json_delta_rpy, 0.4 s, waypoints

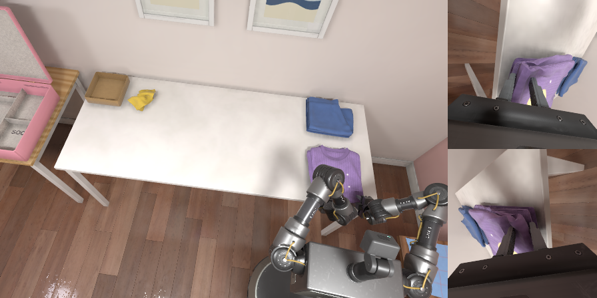R 501 -179 859, 65 6 -76, -76 -7 -65, 30. L 483 27 859, 65 6 -76, 75 7 65, 30. Base. Camera -160 505 2344, 48 6 -88, 20 -98 4

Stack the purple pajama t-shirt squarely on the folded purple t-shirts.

{"right": {"position": {"x": -24.4, "y": -5.4, "z": 35.3}, "rotation": {"roll": -0.8, "pitch": 6.6, "yaw": -0.6}}, "left": {"position": {"x": -24.5, "y": 0.2, "z": 35.6}, "rotation": {"roll": -0.9, "pitch": 7.1, "yaw": -0.4}}, "base": {"forward": -0.2, "left": 0.0, "turn_left": 0.0}}
